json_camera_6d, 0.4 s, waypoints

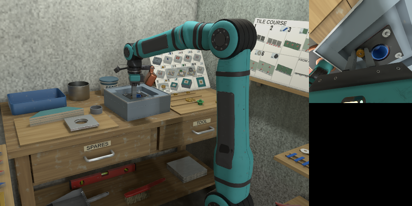R -103 -33 1358, -4 94 34, -16 -34 93, 24. Camera 517, 3 -94 -34
{"arm": {"position": [-0.103, -0.033, 1.358], "rotation": [-0.986, 0.021, -0.166, -0.163, -0.341, 0.926], "gripper": 0.024}}

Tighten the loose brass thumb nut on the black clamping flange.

{"arm": {"position": [-0.104, -0.033, 1.358], "rotation": [-0.987, 0.019, -0.159, -0.156, -0.341, 0.927], "gripper": 0.037}}
